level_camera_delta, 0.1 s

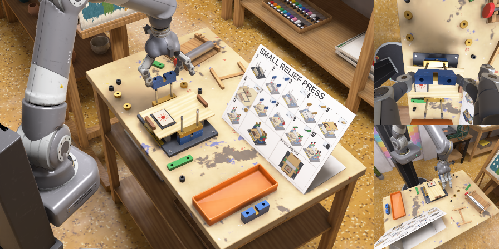R -84 1134 1364, 1 100 0, 85 -1 52, 84, tips 0 -57 176, 30 103 174, 0 50 178, -30 95 176. Base. Camera 1305, 0 71 71, 100 0 0

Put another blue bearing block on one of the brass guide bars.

R501505500500500500485t500517499i500504497m500474496r500500500 B500500500
